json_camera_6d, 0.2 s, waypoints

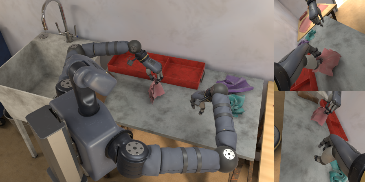R 297 93 1401, 6 74 67, -52 -55 65, 19, tips 15 23 124, 15 71 125, 6 43 74, -9 40 66, -21 39 60. L 97 -54 1546, 11 74 66, -90 -21 38, 0, tips 17 -46 121, 23 -59 125, 5 -56 124, -10 -43 56, -22 -42 51. Base. Camera 1141, -6 -73 -68
{"right": {"position": [0.297, 0.093, 1.401], "rotation": [-0.854, 0.389, -0.345, -0.516, -0.552, 0.655], "gripper": 0.019, "thumb": [0.015, 0.023, 0.124], "index": [0.015, 0.071, 0.125], "middle": [0.006, 0.043, 0.074], "ring": [-0.009, 0.040, 0.066], "little": [-0.021, 0.039, 0.060]}, "left": {"position": [0.097, -0.054, 1.546], "rotation": [-0.416, 0.641, -0.645, -0.903, -0.205, 0.378], "gripper": 0.000, "thumb": [0.017, -0.046, 0.121], "index": [0.023, -0.059, 0.125], "middle": [0.005, -0.056, 0.124], "ring": [-0.010, -0.043, 0.056], "little": [-0.022, -0.042, 0.051]}, "base": [0.000, 0.000, 0.000]}

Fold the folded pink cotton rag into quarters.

{"right": {"position": [0.297, 0.093, 1.401], "rotation": [-0.854, 0.390, -0.344, -0.516, -0.552, 0.655], "gripper": 0.019, "thumb": [0.015, 0.022, 0.124], "index": [0.014, 0.071, 0.125], "middle": [0.006, 0.043, 0.075], "ring": [-0.010, 0.040, 0.066], "little": [-0.021, 0.039, 0.060]}, "left": {"position": [0.087, -0.058, 1.558], "rotation": [-0.415, 0.643, -0.644, -0.901, -0.192, 0.389], "gripper": 0.000, "thumb": [0.019, -0.065, 0.112], "index": [0.021, -0.045, 0.120], "middle": [0.005, -0.045, 0.118], "ring": [-0.011, -0.042, 0.056], "little": [-0.021, -0.041, 0.052]}, "base": [0.000, 0.000, 0.000]}
